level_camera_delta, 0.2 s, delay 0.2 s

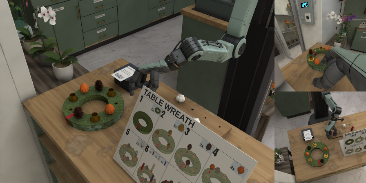R 1 661 830, -35 81 -46, -80 -1 60, 33, tips 19 20 149, 19 92 150, 8 52 89, -13 48 80. Camera 810, -1 61 79, 100 1 0

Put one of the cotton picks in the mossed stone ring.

R594494479506489496501t500499500i500500500m500500500r500500499
